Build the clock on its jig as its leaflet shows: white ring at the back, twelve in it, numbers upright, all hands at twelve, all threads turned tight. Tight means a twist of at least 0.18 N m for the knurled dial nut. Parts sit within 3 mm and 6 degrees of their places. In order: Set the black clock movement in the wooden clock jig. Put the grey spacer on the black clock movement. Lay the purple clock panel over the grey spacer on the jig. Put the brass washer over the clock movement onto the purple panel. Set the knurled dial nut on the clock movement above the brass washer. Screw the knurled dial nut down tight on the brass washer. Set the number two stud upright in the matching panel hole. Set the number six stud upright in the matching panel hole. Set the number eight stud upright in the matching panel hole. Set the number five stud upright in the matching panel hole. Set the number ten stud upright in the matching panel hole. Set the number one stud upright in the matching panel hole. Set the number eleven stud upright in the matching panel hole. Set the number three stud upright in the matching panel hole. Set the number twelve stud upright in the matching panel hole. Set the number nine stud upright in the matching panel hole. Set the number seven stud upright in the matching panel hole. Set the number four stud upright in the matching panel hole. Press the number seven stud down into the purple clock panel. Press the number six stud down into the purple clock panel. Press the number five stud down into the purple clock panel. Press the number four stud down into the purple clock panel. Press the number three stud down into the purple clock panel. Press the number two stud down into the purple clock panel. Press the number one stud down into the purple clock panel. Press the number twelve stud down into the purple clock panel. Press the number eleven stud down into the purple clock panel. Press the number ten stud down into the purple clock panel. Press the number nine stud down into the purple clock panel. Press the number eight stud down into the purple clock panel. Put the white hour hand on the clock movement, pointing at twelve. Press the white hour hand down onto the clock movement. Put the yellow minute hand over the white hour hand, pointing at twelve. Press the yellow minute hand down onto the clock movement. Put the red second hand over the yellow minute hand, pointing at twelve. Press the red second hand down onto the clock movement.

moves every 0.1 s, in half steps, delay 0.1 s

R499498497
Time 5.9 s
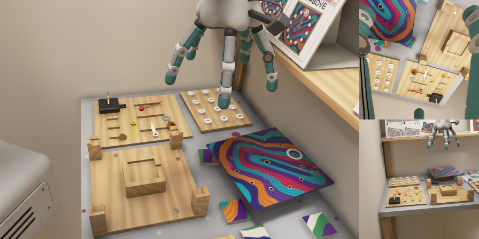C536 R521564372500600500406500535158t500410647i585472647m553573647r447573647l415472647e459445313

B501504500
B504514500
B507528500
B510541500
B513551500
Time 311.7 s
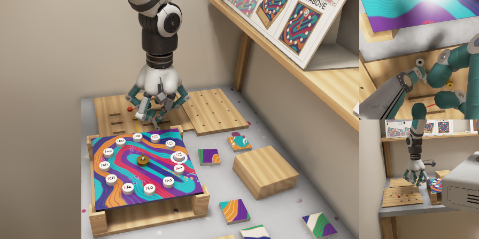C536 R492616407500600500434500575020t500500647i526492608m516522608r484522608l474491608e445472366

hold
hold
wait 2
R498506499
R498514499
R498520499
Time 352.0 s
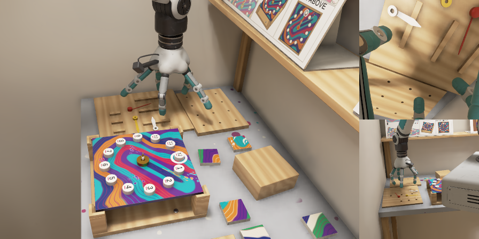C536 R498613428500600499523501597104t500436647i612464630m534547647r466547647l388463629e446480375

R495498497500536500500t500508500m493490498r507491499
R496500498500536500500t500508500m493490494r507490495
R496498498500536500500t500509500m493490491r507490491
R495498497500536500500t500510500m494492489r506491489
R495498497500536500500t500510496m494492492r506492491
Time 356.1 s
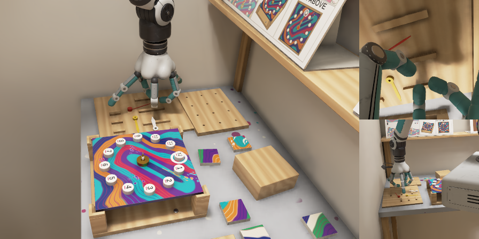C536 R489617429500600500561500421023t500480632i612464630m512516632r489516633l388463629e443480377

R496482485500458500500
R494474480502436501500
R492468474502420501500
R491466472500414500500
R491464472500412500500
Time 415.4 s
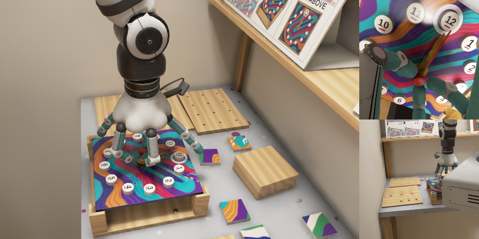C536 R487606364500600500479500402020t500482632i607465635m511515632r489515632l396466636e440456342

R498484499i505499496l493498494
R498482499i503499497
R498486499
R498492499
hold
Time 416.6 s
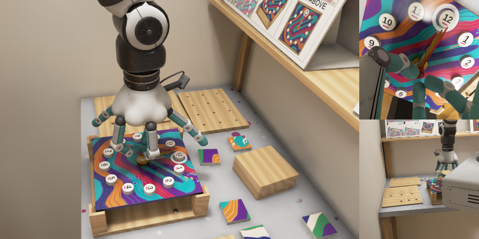C536 R487603364500600500479500402012t500486633i613464629m508512633r491512633l388464629e438454341

Rt500505500m497495500r503496500
Rt500505500m496495500r504495499
Rt500505500m495495501r505495501
R499502497t500502498i500500501m496498497r503498497
R499506497t500504497i496501504m495496496r505496496l506502505
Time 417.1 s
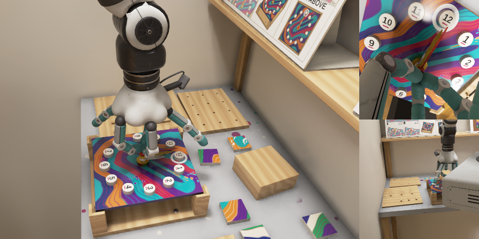C536 R487603364500600500479500402000t500493634i613464629m506506636r494506635l388464629e438454341

R499508497i494502505m495497497r504497496
R498504499i494502505l506502505
Rt500503498i494502505m496497498l505502504
Ri495502504l505501504
Ri496501503m497497498r503498497l504501503
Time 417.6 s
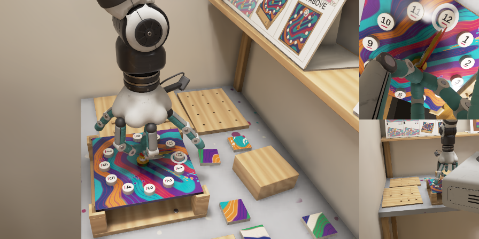C536 R487603363500600500479500402000t500494633i606466635m506505634r493505634l394466635e438454341

R498506499i497501502
R498510499t500502498
R498514499r503498498
R497520501m497498499
R497522501
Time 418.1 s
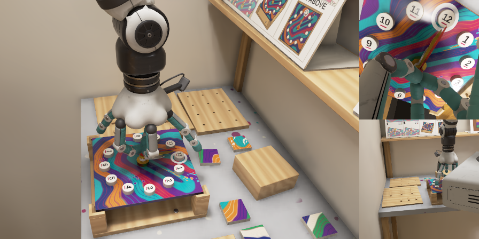C536 R487604363500600500479500402000t500494632i602467638m505504633r493505633l398467638e439455341

Rt500505497m495496498r505497497
Rt500511492m492492494r508492493
Rt500516487i496501503m489487489r511488488l504502503
Ri493502504m488487489r512488488l506502504
R496510503t500513489i496501502m490489491r510490490l504501503
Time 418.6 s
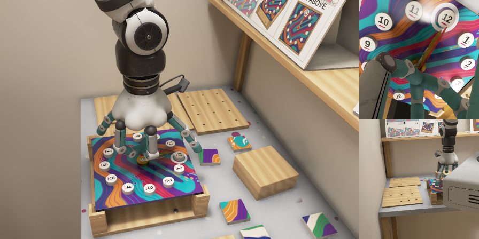C536 R487605363500600500479500402000t500495631i601467639m505504631r494504631l399467638e439455342

R496500503t500503495i505498496m496497496r505498496l495498497
R497488501t500491500i512496492m503507500r498508500l488496491
R497478501t500487502i512496491m506511501r495511501
R498478499i510497492
R498488499m503506501l496499496
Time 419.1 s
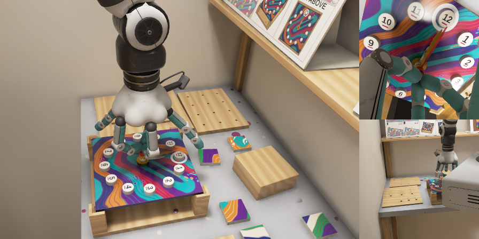C536 R487602364500600500479500402008t500487631i607465634m508509632r492509631l394465635e437454341

Rt500498500
Rr500501500l496499496
hold
R500492500500498500500t500497500m502503500r498503500
R499478502500494500500t500494500m504505500r496506500
R499464511500484500500t500491500m506508500r494508500
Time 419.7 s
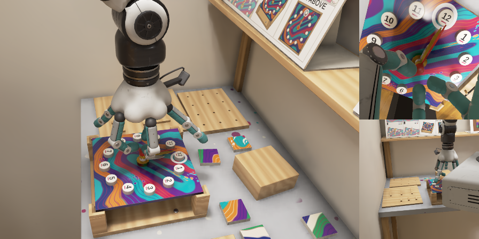C536 R487600364500600500480500402022t500481633i612463629m511515633r489515632l394466635e436453340

R498456523500468500500t500489500m506509500r494509500
R499454535500452500500t500489504m507509504r493509504
R503454541500442500500t500489508m507509509r493509509
R503458546500440500500t500489511m506508511r494508511
R501460545500438500500t500490510m506509510r494509510
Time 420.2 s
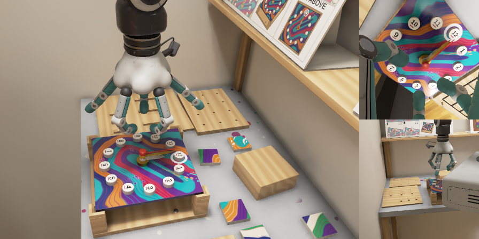C536 R487590371500600500513500401054t500465637i612464629m521528637r479528637l394466635e429449340

R499464539500446500500t500490506m506509506r494509506
R500472529500460500500t500490502m507509503r494509503
R501482516502476501500t500489500m507509501r493509501
R499492506502490501500t500489500m507509500r493509500
R500498500500498500500t500489500m507510500r493510500
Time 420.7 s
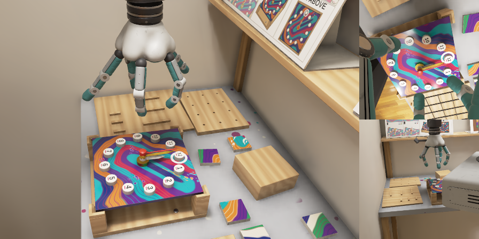C536 R488581380500600500553500415088t500448647i612464629m531542647r470542647l394466635e426448341

Rt500489500m507510500r493510500
Rt500490500m506509500r494509500
Rm504506499
hold
hold
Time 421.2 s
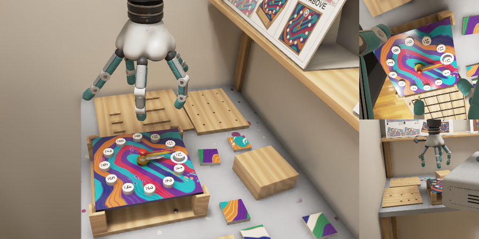C536 R488581380500600500554500416120t500431647i612464629m540555647r460555647l394466635e426448342

hold
hold
hold
hold
hold
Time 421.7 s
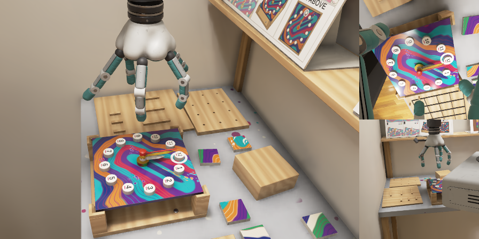C536 R488581380500600500554500416123t500431647i612464629m541556646r459556647l394466635e426448342

hold
hold
hold
hold
hold
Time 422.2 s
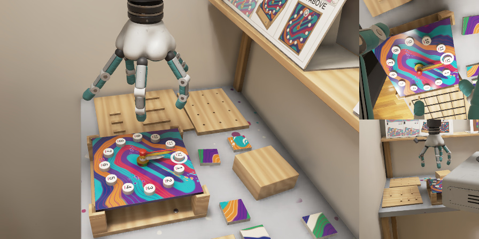C536 R488581380500600500554500416123t500431647i612464629m541557646r459556647l394466635e426448342

done
